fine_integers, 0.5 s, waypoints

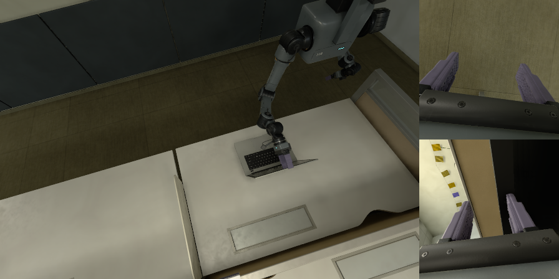R 619 -462 1006, 94 2 -34, -34 -1 -94, 56. L -42 308 751, -52 0 -85, 0 100 0, 94. Base. Camera 863 -855 2000, -46 4 -89, 25 96 -9
61935,-46165,100590,-14766,14436,-10142,5561,-4250,30784,75090,9,-25923,-10,9400,0,0,0

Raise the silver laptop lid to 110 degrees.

59621,-46203,100957,-14660,14381,-10164,5561,-4241,30810,75097,9,-25923,-12,9400,2,-8,0
